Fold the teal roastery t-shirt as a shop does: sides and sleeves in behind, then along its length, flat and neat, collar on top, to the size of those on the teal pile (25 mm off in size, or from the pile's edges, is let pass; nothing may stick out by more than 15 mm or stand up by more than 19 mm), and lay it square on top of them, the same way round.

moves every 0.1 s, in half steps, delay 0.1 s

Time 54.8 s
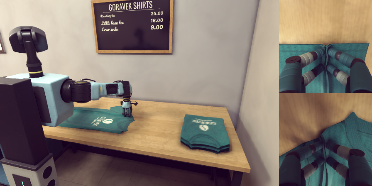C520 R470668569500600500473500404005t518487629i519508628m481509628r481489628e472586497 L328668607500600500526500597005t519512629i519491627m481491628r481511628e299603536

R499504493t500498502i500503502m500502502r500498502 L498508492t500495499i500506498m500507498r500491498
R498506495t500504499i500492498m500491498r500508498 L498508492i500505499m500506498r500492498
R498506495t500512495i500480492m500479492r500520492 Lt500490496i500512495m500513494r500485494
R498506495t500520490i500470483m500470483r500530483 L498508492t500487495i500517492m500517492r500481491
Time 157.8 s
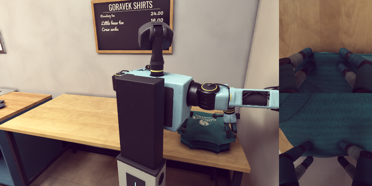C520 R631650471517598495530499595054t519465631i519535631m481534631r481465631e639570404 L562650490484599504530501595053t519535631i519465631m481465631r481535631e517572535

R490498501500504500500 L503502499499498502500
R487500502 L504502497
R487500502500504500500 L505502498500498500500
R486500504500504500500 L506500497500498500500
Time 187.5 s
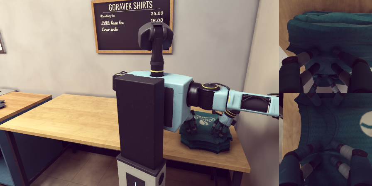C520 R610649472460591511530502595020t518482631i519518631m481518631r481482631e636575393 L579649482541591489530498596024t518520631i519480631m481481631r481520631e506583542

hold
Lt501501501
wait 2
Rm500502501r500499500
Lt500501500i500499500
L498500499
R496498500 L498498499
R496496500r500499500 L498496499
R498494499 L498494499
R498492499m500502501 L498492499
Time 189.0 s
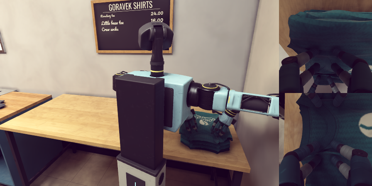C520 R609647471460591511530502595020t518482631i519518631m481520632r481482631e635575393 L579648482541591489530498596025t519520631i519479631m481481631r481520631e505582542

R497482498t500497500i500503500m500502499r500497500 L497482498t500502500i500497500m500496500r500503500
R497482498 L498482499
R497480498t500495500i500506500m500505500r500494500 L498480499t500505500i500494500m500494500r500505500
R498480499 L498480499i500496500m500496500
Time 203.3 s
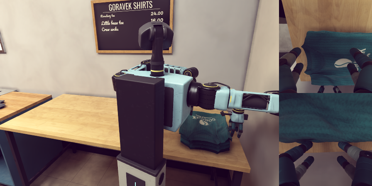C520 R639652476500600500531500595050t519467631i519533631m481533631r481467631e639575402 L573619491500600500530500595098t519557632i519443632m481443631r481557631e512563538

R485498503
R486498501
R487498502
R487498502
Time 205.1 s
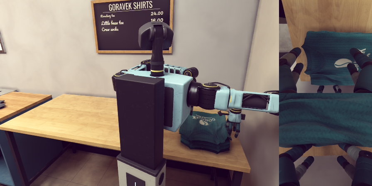C520 R636652476500600500531500595052t519466631i519534632m481533631r481467631e639575403 L573619491500600500530500595098t519557632i519443632m481443631r481557631e512563538

R509498496501498498500i500500499
R511498497
R512496495
R512496495
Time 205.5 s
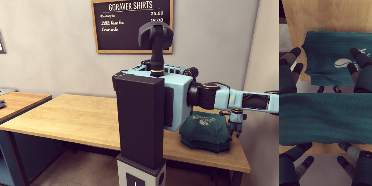C520 R638652476500600500530500595052t519466631i519534631m481533631r481467631e639575402 L573619491500600500530500595098t519557632i519443632m481443631r481557631e512563538

R513496493
R515496494
R515496494
R515494494
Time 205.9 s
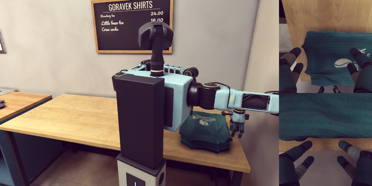C520 R641651475500600501530499595052t519466631i519534631m481533631r481467631e639575401 L573619491500600500530500595098t519557632i519443632m481443631r481557631e512563538

R516492495
R516490495498500499500
R517490494
R515490494
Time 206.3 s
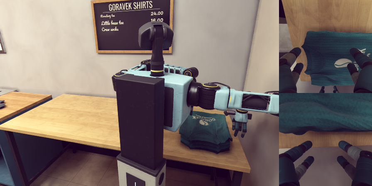C520 R644650474500600500530500595052t519466631i519534631m481533631r481467631e638574401 L573619491500600500530500595098t519557632i519443632m481443631r481557631e512563538

R515492494
R509492496
R506494497
hold
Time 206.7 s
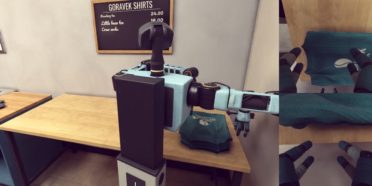C520 R647649473500600500530500595052t519466631i519534631m481533631r481467631e638574400 L573619491500600500530500595098t519557632i519443632m481443631r481557631e512563538

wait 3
R497498498
R496498495
R494498490
R493500487
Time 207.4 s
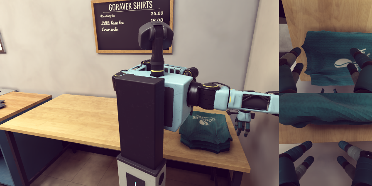C520 R647649473500600500530500595052t519466631i519534631m481533631r481467631e638574400 L573619491500600500530500595098t519557632i519443632m481443631r481557631e512563538

R493500487
R494500485
R493498484
R493498484
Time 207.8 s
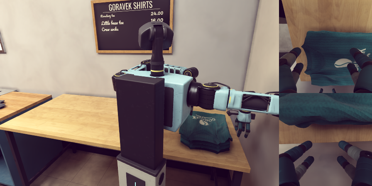C520 R647649471500600500530500595052t519466631i519534631m481533631r481467631e638574398 L573619491500600500530500595098t519557632i519443632m481443631r481557631e512563538

R492498486
R493500487
R493500487
R493500487
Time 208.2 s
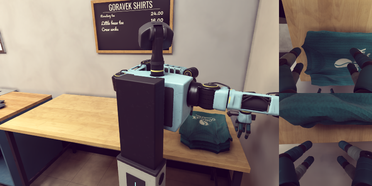C520 R646649469500600500530500595052t519466631i519534631m481533631r481467631e637574395 L573619491500600499530500595098t519557632i519443632m481443631r481557631e512563538

R493498484
R493498484
R492498486
R492500486
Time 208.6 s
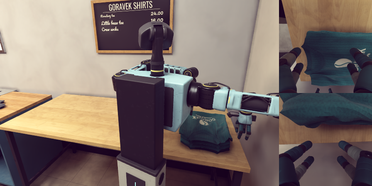C520 R645649466500600500530500595052t519466631i519534631m481533631r481467631e636574393 L573619491500600499530500595098t519557632i519443632m481443631r481557631e512563538

R492500486
R492500486
R492498486
R492498486
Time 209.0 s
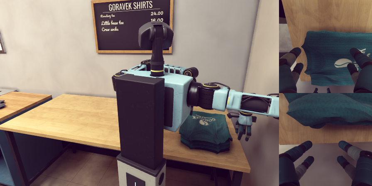C520 R644649464501600500530500595052t519466631i519534631m481533631r481467631e635574391 L573619491500600499530500595098t519557632i519443632m481443631r481557631e512563538

R493500484
R492500486
R492500486
R492500486
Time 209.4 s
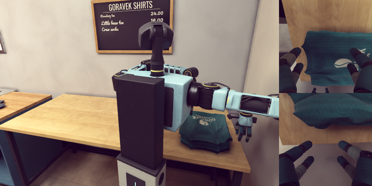C520 R643649462500600500530500595052t519466631i519534631m481533631r481467631e633574389 L573619491500600499530500595098t519557632i519443632m481443631r481557631e512563538

R492500486
R492500486
R492500486
R492500486
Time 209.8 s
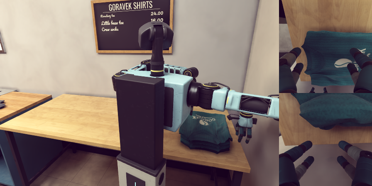C520 R642650459500600500530500595052t519466631i519534631m481533631r481467631e632573386 L573619491500600499530500595098t519557632i519443632m481443631r481557631e512563538

R492500486502500501500
R492500486
R492500486
R491500488
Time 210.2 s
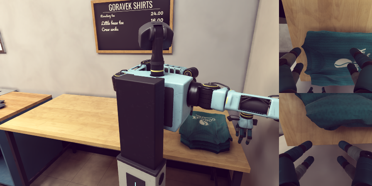C520 R641650457500600500530500595052t519466631i519534631m481533631r481467631e631573384 L573619491500600499530500595098t519557632i519443632m481443631r481557631e512563538

R489500491
R486502492
R485502494
R485502494
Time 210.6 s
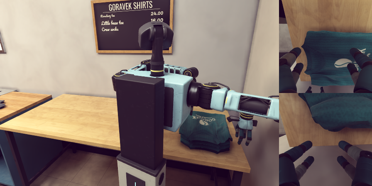C520 R639650455500600501530499595052t519466631i519534631m481533631r481467631e630573382 L573619491500600499530500595098t519557632i519443632m481443631r481557631e512563538

R484502496
R483502497
R482502499
R484500500
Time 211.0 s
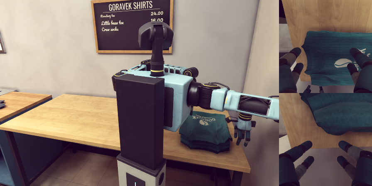C520 R637651455500600501530499595052t519466631i519534631m481533631r481467631e629573382 L573619491500600500530500595098t519557632i519443632m481443631r481557631e512563538

R483500502
R483502502
R482502504
R485502503
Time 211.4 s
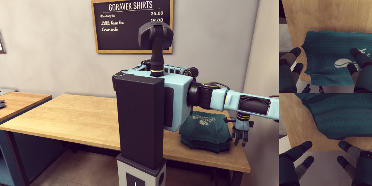C520 R635651455500600501530499595052t519466631i519534631m481533631r481467631e629573382 L573619491500600500530500595098t519557632i519443632m481443631r481557631e512563538

R485500503
R485500503
R485500503
R485500503
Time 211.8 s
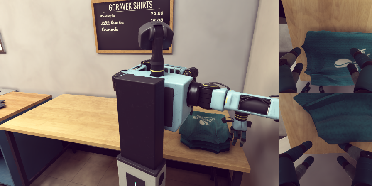C520 R632652456500600501530499595052t519466631i519534631m481533631r481467631e630573383 L573619491500600500530500595098t519557632i519443632m481443631r481557631e512563538

R487500502
R487500502
R490500501
hold
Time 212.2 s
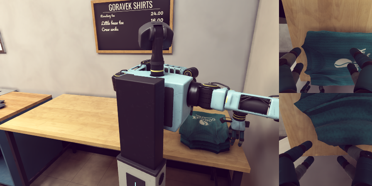C520 R630652456500600501530499595052t519466631i519534631m481533631r481467631e630573383 L573619491500600500530500595098t519557632i519443632m481443631r481557631e512563538

hold
R496498500
Ri500499501
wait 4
R501498498
R504498497
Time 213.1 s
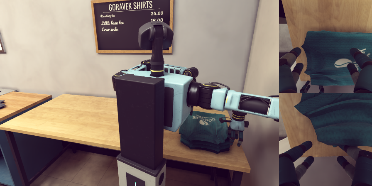C520 R630652456500600501530499595051t519466631i519533632m481533631r481467631e630573383 L573619491500600500530500595098t519557632i519443632m481443631r481557631e512563538

R506498497i500500499
R507498495498500499500
R510498494
R512498495
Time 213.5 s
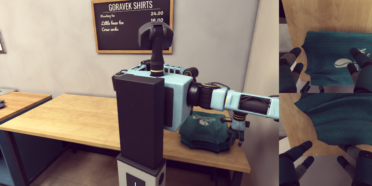C520 R631652456500600500530500595051t519466631i519533631m481533631r481467631e630573383 L573619491500600500530500595098t519557632i519443632m481443631r481557631e512563538

R514496496
R514496496
R514494496
R514494496
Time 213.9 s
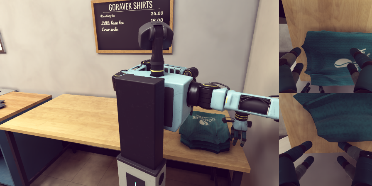C520 R633652455500600500530500595051t519466631i519533631m481533631r481467631e630573383 L573619491500600500530500595098t519557632i519443632m481443631r481557631e512563538

R515492497
R515488497e497504498
R515486497e497504498
R515484497e497504498
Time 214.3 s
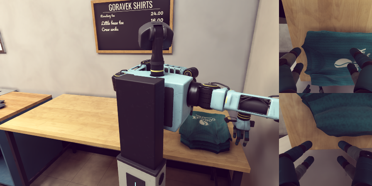C520 R636650455500600500530500595051t519466631i519533631m481533631r481467631e630573382 L573619491500600500530500595098t519557632i519443632m481443631r481557631e512563538

R517482498e497502498
R516482500
R514484499
R510486499
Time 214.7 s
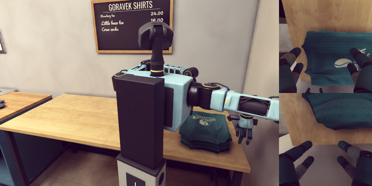C520 R640648455500600500530500595051t519466631i519533631m481533631r481467631e629573381 L573619491500600500530500595098t519557632i519443632m481443631r481557631e512563538

R505490498
hold
hold
R498498499
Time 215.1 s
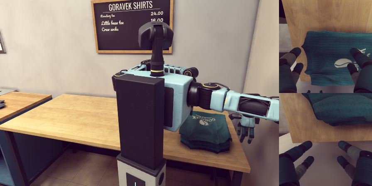C520 R642646454500600500530500595051t519466631i519533631m481533631r481467631e629573381 L573619491500600500530500595098t519557632i519443632m481443631r481557631e512563538

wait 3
R497494501
R498488503
R500478509
R499470513
R497464517
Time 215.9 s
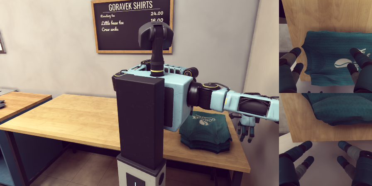C520 R642644455500600500530500595051t519466631i519533631m481533631r481466631e629573381 L573619491500600500530500595098t519557632i519443632m481443631r481557631e512563538

R496462520
R492464523501500503500
R491468525
R488472525500500504500
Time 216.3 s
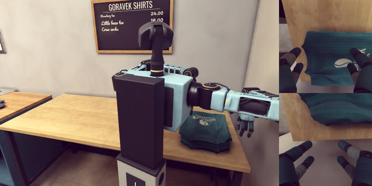C520 R642638458500600500530500595051t519466631i519533631m481533631r481466631e630573383 L573619491500600500530500595098t519557632i519443632m481443631r481557631e512563538

R485474526502500505500
R480474528
R476476530502500505500
R471478532502500505500
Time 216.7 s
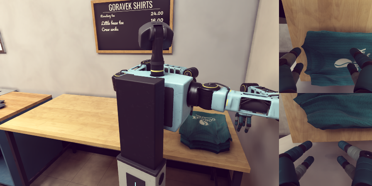C520 R639634463497600501530500595051t519466631i519533631m481533631r481466631e633573387 L573619491500600500530500595098t519557632i519443632m481443631r481557631e512563538

R468482533502500505500
R465486533503500506500
R467488530
R471492523503500504500
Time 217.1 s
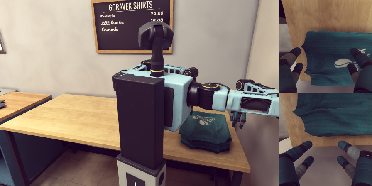C520 R635631469494600501530501595051t519466631i519533631m481533631r481466631e635572392 L573619491500600500530500595098t519557632i519443632m481443631r481557631e512563538

R480494516501500503500
hold
R494498503
hold
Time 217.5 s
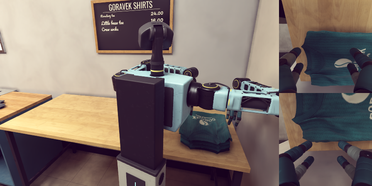C520 R631630472492600502530501595051t519466631i519533631m481533631r481466631e637572395 L573619491500600500530500595098t519557632i519443632m481443631r481557631e512563538

hold
R497500498t500502500i500497500m500496500r500504500 L496496503t500509500i500491500m500491500r500509500
R497502498t500508499i500489498m500488498r500512498 L497492505
R497506496t500504500i500494500m500494499r500506499 L496486511
R497510496499500497500t500512498i500482496m500482496r500518496 L496480516
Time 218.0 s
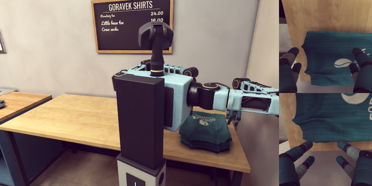C520 R631630473492600502530501595045t519469630i519530630m481530631r481470631e637572395 L573618491500600500530500595112t519564632i519436632m481436631r481563631e512563538

R497514496t500500501i500502501m500502501r500498501 L495474522
R497516496500500496500i500502501m500502501r500498501 L494470527
R497516496500500496500t500498501i500506502m500507502r500493502 L494466531
R498516495500500496500i500501501m500501501r500499501 L494466531
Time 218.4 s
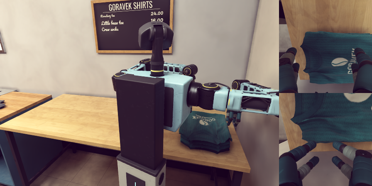C520 R631632472493600502530501595034t519473631i519524630m481523630r481476630e636572395 L572614495500600499530500595112t519566632i519434631m481434631r481566631e509561540

R498518495498500495500t500505499i500493499m500493499r500507499 L494464531
R497518494t500504500i500498500m500497500r500503500 L495466529
R498518495498500495500t500507498i500489497m500489497r500511497 L495464529
R497518496t500501501i500501501m500501501r500499501 L494464531
